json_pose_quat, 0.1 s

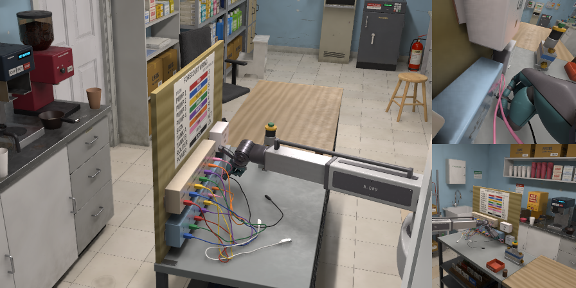R 808 -324 59, 45 5 -89, -1 -100 -6, 0, tips 16 37 105, 19 56 103, 7 33 70, -8 29 63, -17 31 56. Base. Camera 354 1509 1028, 24 -89 -40, -96 -27 2
{"arm": {"position": [0.808, -0.324, 0.059], "rotation": [0.030, -0.973, 0.010, -0.229], "gripper": 0.000, "thumb": [0.016, 0.037, 0.105], "index": [0.019, 0.056, 0.103], "middle": [0.007, 0.033, 0.070], "ring": [-0.008, 0.029, 0.063], "little": [-0.017, 0.031, 0.056]}, "base": [0.000, 0.000, 0.000]}

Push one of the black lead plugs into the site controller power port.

{"arm": {"position": [0.814, -0.322, 0.061], "rotation": [0.030, -0.967, 0.018, -0.252], "thumb": [0.020, 0.057, 0.091], "index": [0.023, 0.040, 0.091], "middle": [0.007, 0.033, 0.069]}}
